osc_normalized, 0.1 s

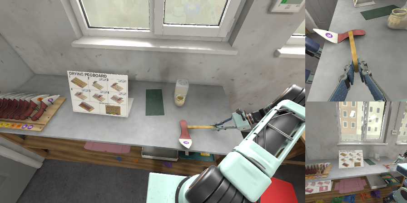R 442 -213 44, 1 77 -64, 99 7 9, 13. Base. Head 6 49. Camera -2 143 762, 66 7 -75, 10 -99 0

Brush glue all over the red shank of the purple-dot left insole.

[-0.005, 0.081, 0.010, 0.000, 0.000, 0.000, 0.87, 0.000, 0.000, 0.000, 0.000, 0.000]
